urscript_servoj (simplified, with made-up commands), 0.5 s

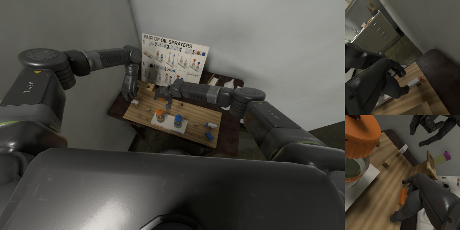R joints 60 8 -95 67 61 -32 -11, 483 100 772, 18 -4 -98, 26 97 1, 72, tips 15 -12 123, 15 105 124, 6 44 75, -10 40 66, -22 39 59. L joints 80 31 -105 67 103 -102 -160, 440 267 871, 0 0 -100, 96 -27 0, 32, tips 15 -23 124, 23 -70 125, 6 -70 125, -10 -40 66, -21 -39 59. Torso joints 356. Base. Head 4 64. Camera 59 6 1426, 44 3 -90, 6 -100 0
right: servoj([1.0518, 0.1341, -1.6511, 1.1658, 1.0615, -0.5633, -0.2005])
right: rq_move(65)
right: set_thumb([0.015, -0.012, 0.123])
right: set_index([0.015, 0.105, 0.124])
right: set_middle([0.006, 0.044, 0.075])
right: set_ring([-0.010, 0.040, 0.066])
right: set_little([-0.022, 0.039, 0.059])
left: servoj([1.4034, 0.5433, -1.8357, 1.1655, 1.7932, -1.7874, -2.7920])
left: rq_move(170)
left: set_thumb([0.015, -0.023, 0.124])
left: set_index([0.023, -0.070, 0.125])
left: set_middle([0.006, -0.070, 0.125])
left: set_ring([-0.010, -0.040, 0.066])
left: set_little([-0.021, -0.039, 0.059])
set_torso([0.356])
set_base([0.000, 0.000, 0.0000])
set_head([0.0648, 1.1096])

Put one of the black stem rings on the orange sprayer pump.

right: servoj([1.0368, 0.2184, -1.6369, 1.2739, 1.1984, -0.6089, -0.2493])
right: rq_move(66)
right: set_index([0.015, 0.107, 0.123])
right: set_ring([-0.010, 0.040, 0.065])
right: set_little([-0.021, 0.039, 0.059])
left: set_thumb([0.015, -0.023, 0.125])
left: set_index([0.023, -0.071, 0.125])
left: set_middle([0.006, -0.071, 0.125])
